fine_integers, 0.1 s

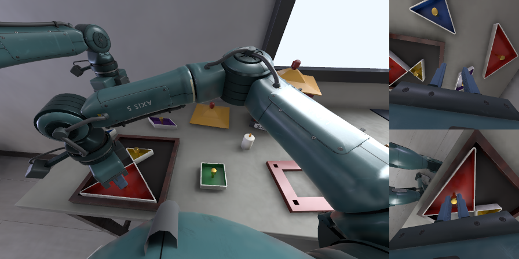R 308 152 852, 0 0 -100, 81 59 0, 15. L 559 173 927, 1 -1 -100, 95 -32 1, 38. Base. Head -10 42. Camera 112 -14 1185, 73 -13 -67, -17 -99 0
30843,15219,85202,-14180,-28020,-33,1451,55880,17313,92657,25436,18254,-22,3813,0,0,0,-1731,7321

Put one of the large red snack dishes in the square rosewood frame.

30844,15219,85202,-14180,-28020,-33,3751,55874,17322,92664,25428,18234,-24,3813,-5,-9,0,-1726,7317
